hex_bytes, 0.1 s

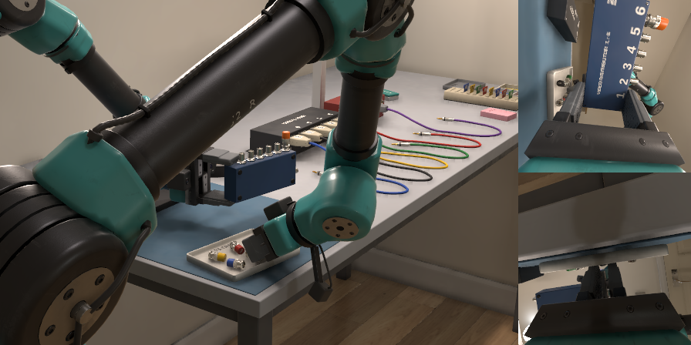R 5 534 1202, -63 57 52, -63 0 -77, 13. L -43 467 1321, 90 -1 -44, -1 -100 1, 60. Camera 563, 0 33 95, 100 -1 0

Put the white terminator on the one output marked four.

800800800800800800FFF800800800800800800790
